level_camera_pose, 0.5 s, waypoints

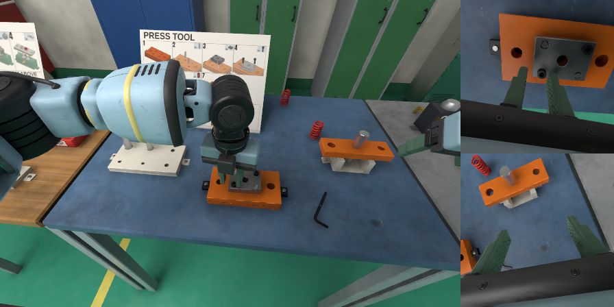R 360 260 251, 15 84 52, 96 0 -27, 80. L 1 387 293, 1 100 3, 97 0 -23, 28. Base. Head 7 46. Camera 457, 0 72 70, 100 0 0
R590565313515584552596500473080 L500597323501600503597500477028 B500500500 E500500

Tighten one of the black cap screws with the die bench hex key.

R556598311531581549585500447024 L457572329503593537600500493028 E499500
